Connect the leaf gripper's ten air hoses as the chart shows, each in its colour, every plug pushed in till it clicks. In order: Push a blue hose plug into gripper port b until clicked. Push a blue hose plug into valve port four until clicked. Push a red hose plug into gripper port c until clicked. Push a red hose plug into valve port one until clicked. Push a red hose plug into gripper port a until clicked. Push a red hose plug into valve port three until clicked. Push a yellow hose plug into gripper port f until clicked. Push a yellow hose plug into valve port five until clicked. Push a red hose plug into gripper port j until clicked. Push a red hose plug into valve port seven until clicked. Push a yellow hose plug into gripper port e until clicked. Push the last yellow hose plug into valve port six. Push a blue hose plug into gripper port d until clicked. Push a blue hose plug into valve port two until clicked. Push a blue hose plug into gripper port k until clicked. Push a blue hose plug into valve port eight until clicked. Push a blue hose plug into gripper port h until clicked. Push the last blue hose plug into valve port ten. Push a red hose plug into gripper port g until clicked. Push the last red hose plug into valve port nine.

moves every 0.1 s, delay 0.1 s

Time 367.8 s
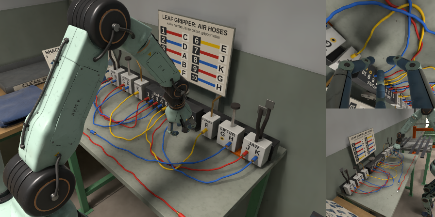C533 R516661462512594531404502529030t500477646i520511646m480511647e468543395

R444497518493478503500
R443498519492477503500
R443498519492476502500
R443498519493476502500
R443498519493477501500
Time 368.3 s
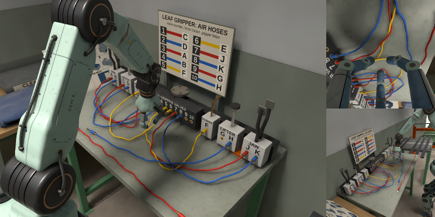C533 R485660472498598519401500487030t500477646i520511646m480511647e459541400

R444498519493477500500
R443498519493476499500
R443498519495477498500
R443499519496478498500
R444498518496479498500
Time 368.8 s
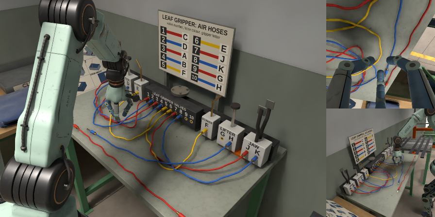C533 R453659481496600505416499446030t500477646i520511646m480511647e448544409

R443498518497480498500
R447499517498483498500
R454499515499486498500
R464499512500489499500
R475499508501493500500
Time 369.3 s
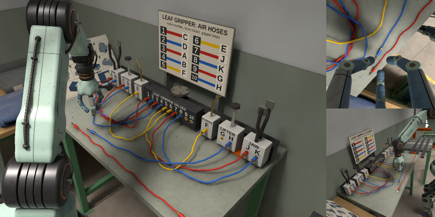C533 R425658490500600499437500422030t500477646i520511646m480511647e435548417

R487500504
R496500501500499500500
hold
hold
R504510499498501500500
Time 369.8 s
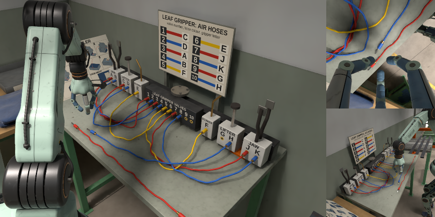C533 R420658491500600500441500419030t500477646i520511646m480511647e432550419

R509521497497501500500
R512531496498498500500
R514536494501496501500
R514536494503494501500
R513531495504494501500
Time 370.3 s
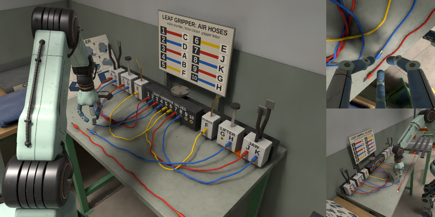C533 R426672489500600498444498417030t500477646i520511646m480511647e434554423

R510525495502496500500
R507518497
R504509499
hold
hold
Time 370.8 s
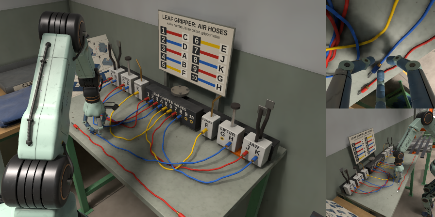C533 R430682488500600500448500415030t500477646i520511646m480511647e436558427

hold
R491503501500499500500
R483505503
R483505504
R487506502499499500500m501500500
R494509501t500505498i493496497m508496497
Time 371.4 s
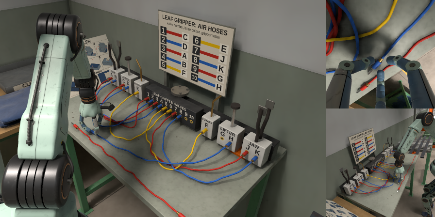C533 R425684489500600500449500414030t500477646i520511646m480511647e434559428

R498511501t500504500i496498500m504498500
R500509500
R500506499501500499500t500502501i498499501m502499501
R500503499506500496500t500504501i497498501m504498501
R499503498510500493500i496498500m504498500
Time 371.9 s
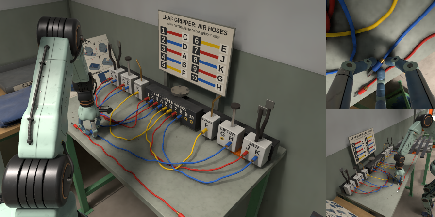C533 R423688489500600500449500414021t500481646i516509646m484509646e432562431

R498503498507500494500t500499500i497498500m503498500
R499504499t500499499i496498500m498500500
hold
Ri497498501
Ri497498501
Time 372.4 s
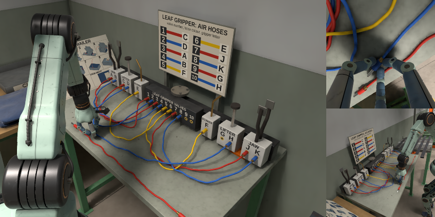C533 R423688489507599509450512414015t500480647i511506646m487507645e430559428

Ri497498501
Rt500502499i499499499m500501500
Rt500510496i491494494m510495495
Rt500518491i482489487m519489488
Rt500522489i477487483m522487485
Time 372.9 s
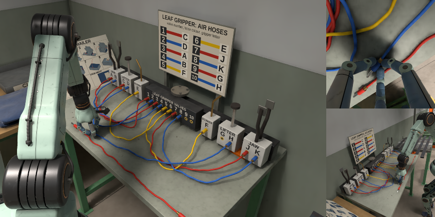C533 R423688489508599509450512414012t500481646i508505645m488507645e430559428

Rt500521489i480486484m515489489
R500499500
R501486498502500500500m513488490
R505470495503502500500t500518491i482488487m514490490
R514458491504507501500t500514493i487490490m510492493
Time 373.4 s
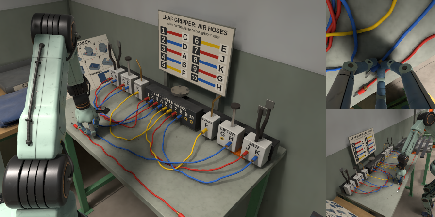C533 R423686489508599511450513415006t500483646i505505644m494505643e430558427

R523452489504513502500
R534457487503518502500t500515493i485489489m512492492
R542463487502523502500t500517491i483488487m514490490
R547469486500526502500t500519490i481486485m516489488
R550473486500527502500t500520489i480486484m517488487
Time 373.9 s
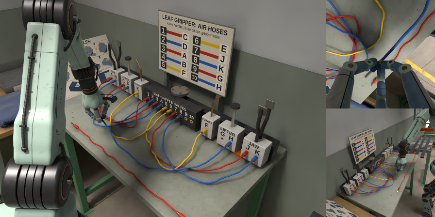C533 R435665483508598515432517429006t500483646i505505644m493505643e438543409

R553479488500529503500m518488487
R555484490499531503500
R556492493498531503500
R558500496498531503500i480486483
R557509500497531503500
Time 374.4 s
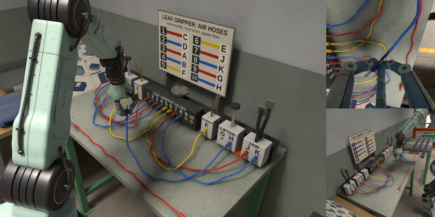C533 R467653476508599510402510481006t500483646i505505644m494505643e448539401

R556516503497530503500t500521489
R554522505497527503500
R554526506497526503500
R552528508498524503500t500518490i482487485m515489488
R550528510499521502500t500520489i480485483m518488486
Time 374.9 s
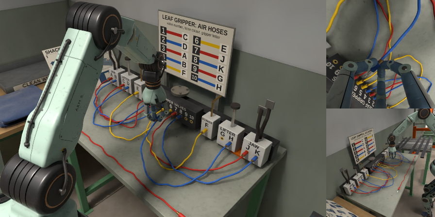C533 R498662478504600501406503534006t500483646i505505644m494505643e464551412

R546527512501517501500
R539525513502513500500
R528520513502509499500
R517514513502504499500
R508507509
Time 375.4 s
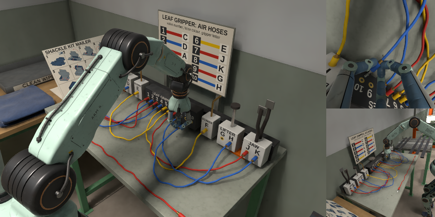C533 R520676484500600500420500560006t500483646i505505644m494505643e478569421

R502502503501500499500t500518491i482487486m515490489
Rt500514493i486489490m511492492
hold
R500500501500499500500
R501499503498496501500t500515493
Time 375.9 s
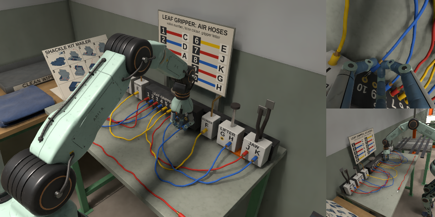C533 R522677486501600502421500561006t500483646i505506645m494505643e479572422

R502499504497493503500
R503499504498495502500
R504500504
R503499504
R504500504
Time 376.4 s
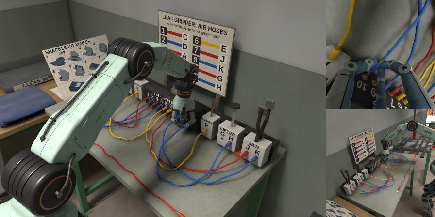C533 R523677488499600499417500555006t500483646i505505645m494505643e480576424

R504500504501500499500
R504500504502500498500
R503500504504500496500
R503500503506500494500
R504499503508499492500t500517491i483488487m514490490
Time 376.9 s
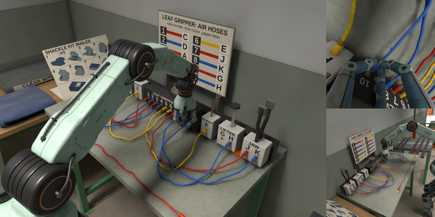C533 R525677490502600502417501556006t500483646i505506645m494505643e480576424

R504499504509499490500t500519490i481486485m516489488
R502499503507500493500t500521488i479485482m518488486
hold
hold
Ri479485483
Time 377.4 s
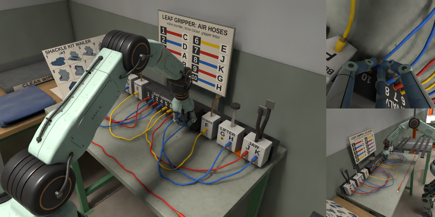C533 R526677491513598513417504556006t500483646i505506644m494506643e477569421

R501500501i480485483
R500500500501500499500t500515493i487490490m511492492
R499500500502500498500t500503498i502498498m497499500
R499500499503501497500t500495500i514505502m488505503
R498500499505502495500t500494500i515505502m487506503
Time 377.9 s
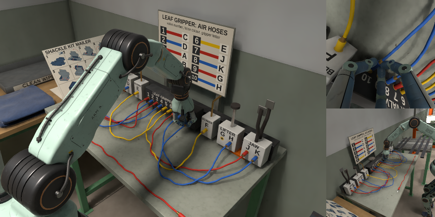C533 R526677491514598514417504556007t500483646i505506644m493506643e477568421

R498501499507502494500t500494501i516506503
R499502498508502493500i508503501
R499502497509503492500t500499500i502501500
R498502498509503492500t500501500
R498501499507502494500
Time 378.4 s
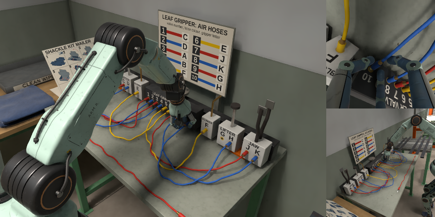C533 R526677490527593526420506560031t500476647i521512646m481511646e474563418

R499501499505501496500i499500500
R500501499503500498500
R500500500501500499500
R500500500
Rt500505500i496498500m504498500
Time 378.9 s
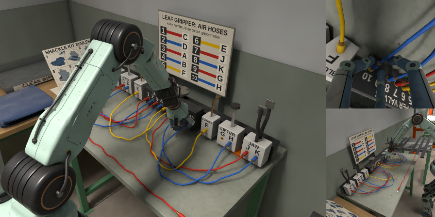C533 R526678490533588533422506562030t500477647i520512646m480512646e473561417

hold
Rt500505500i496498500m504497500
Rt500501500i496498500m504497500
Rt500499500i496498500m504497500
Ri496497500m504498500
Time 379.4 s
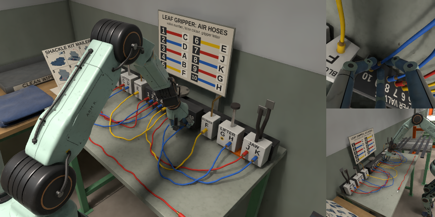C533 R526678490534588533422507562020t500482647i516509646m485509646e473561417

Ri496497500m504498500
Ri496497500m504498500
Ri496498500m504497500
Ri495497500m500499500
Ri495497500
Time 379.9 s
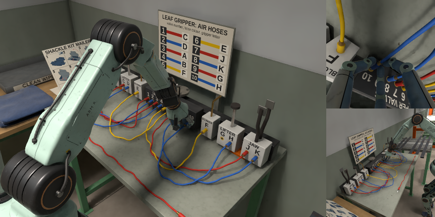C533 R526678490534588533422507562014t500480647i511506647m490506647e473561417

Rt500507497i494496496m508496496
Rt500519491i481488485m522487485
Rt500529483i470482472m533481472
Rt500531480i468480467m533479467
hold
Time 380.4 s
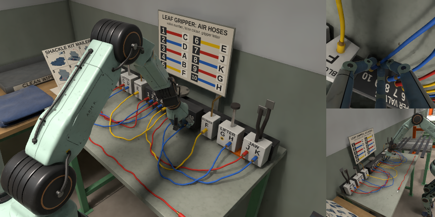C533 R526678490534588533422507562006t500482646i505504645m494505645e473561417

Rt500530481i469481469
hold
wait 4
R501500501
R503500503501501500500
R504500504501502500500
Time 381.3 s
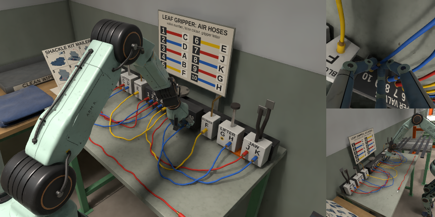C533 R526678490534588533422507563005t500483646i505504645m495505645e473561417

R506500506501501501500
R507500507501501501500
R508500508501502500500
R509500509501502500500
R510500511502501500500
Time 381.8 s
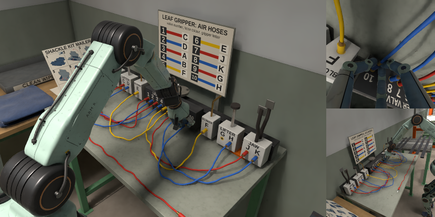C533 R527678491534588532425505566005t500483646i506504645m496506645e473562418

R509500509501501500500
R508499508
R508499508501500500500
hold
hold
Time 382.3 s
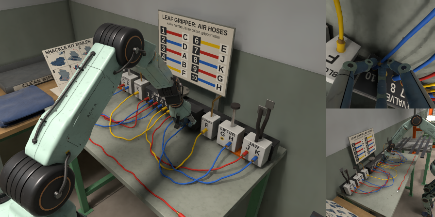C533 R529678493533589532426504567005t500483645i507504645m497506644e474564419

R507500507m529479470
R506500506
R502500502
R498500499
R498500498
Rt500529482i468481469
